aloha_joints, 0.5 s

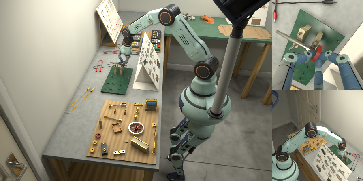R joints 28 38 87 8 43 150, 533 -266 973, 14 -1 -99, -99 5 -14, 5, tips 0 -14 146, 6 7 143, -5 7 144. Torso joints 314. Base. Camera 298 1094 1853, 8 -76 -65, -99 -12 3
[0.483, 0.668, 1.517, 0.135, 0.754, 2.622, 0.03, 0.000, -0.014, 0.146, 0.006, 0.007, 0.143, -0.005, 0.007, 0.144, 0.314, 0.000, 0.000, 0.000]

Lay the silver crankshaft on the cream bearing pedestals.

[0.485, 0.689, 1.496, 0.146, 0.772, 2.623, 0.00, 0.000, 0.004, 0.136, -0.006, -0.003, 0.134, 0.008, -0.004, 0.134, 0.314, 0.000, 0.000, 0.000]
